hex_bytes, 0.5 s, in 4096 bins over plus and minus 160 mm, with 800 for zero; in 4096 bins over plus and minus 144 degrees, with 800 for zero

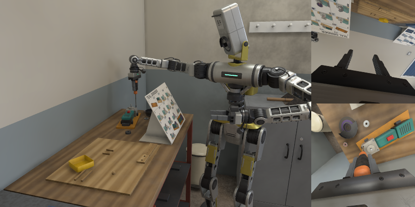R -151 376 1747, 1 100 0, -40 1 -92, 29. L 266 368 1105, -99 0 16, -16 0 -99, 60. Base. Camera 584, 0 27 96, 100 1 0

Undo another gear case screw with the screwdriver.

7FC8077777F7802A09FFF800800800800800800741800800800
